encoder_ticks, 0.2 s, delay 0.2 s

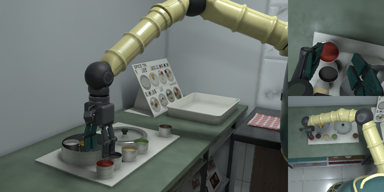R joints 113 -10 52 80 126 57 -8, 705 281 100, 0 -1 -100, 98 -18 0, 63. Torso joints 711. Base. Camera 207 1082 498, 39 -89 -23, -91 -41 4
3334,1931,2639,2958,3476,2700,1953,63,711,0,0,2048

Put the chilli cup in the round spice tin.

3327,1928,2652,2977,3457,2696,1903,63,711,0,0,2048
